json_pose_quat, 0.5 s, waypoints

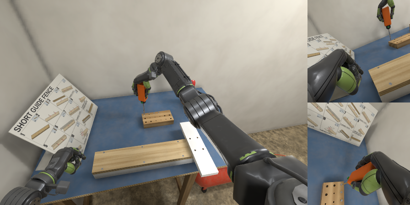R 684 -266 1002, 1 2 -100, 70 71 2, 35, tips 15 22 124, 21 71 125, 4 71 125, -12 70 121, -28 67 110. L 507 73 908, 30 -47 -83, -85 26 -46, 0, tips 21 -44 80, 17 -48 124, 6 -44 75, -10 -40 66, -22 -38 59. Base. Camera 101 -40 1447, 69 -35 -63, -45 -89 0
{"right": {"position": [0.684, -0.266, 1.002], "rotation": [0.001, 0.379, 0.925, 0.012], "gripper": 0.035, "thumb": [0.015, 0.022, 0.124], "index": [0.021, 0.071, 0.125], "middle": [0.004, 0.071, 0.125], "ring": [-0.012, 0.070, 0.121], "little": [-0.028, 0.067, 0.110]}, "left": {"position": [0.507, 0.073, 0.908], "rotation": [0.004, 0.534, -0.793, 0.291], "gripper": 0.000, "thumb": [0.021, -0.044, 0.080], "index": [0.017, -0.048, 0.124], "middle": [0.006, -0.044, 0.075], "ring": [-0.010, -0.040, 0.066], "little": [-0.022, -0.038, 0.059]}, "base": [0.000, 0.000, 0.000]}

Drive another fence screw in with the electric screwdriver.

{"right": {"position": [0.683, -0.266, 0.993], "rotation": [0.000, 0.379, 0.925, 0.011], "gripper": 0.020, "thumb": [0.017, 0.069, 0.102], "index": [0.020, 0.043, 0.115], "middle": [0.005, 0.055, 0.119], "ring": [-0.011, 0.063, 0.120], "little": [-0.028, 0.068, 0.109]}, "left": {"position": [0.507, 0.074, 0.908], "thumb": [0.022, -0.044, 0.080], "index": [0.017, -0.047, 0.125], "middle": [0.006, -0.043, 0.075], "ring": [-0.010, -0.040, 0.067], "little": [-0.022, -0.038, 0.060]}}
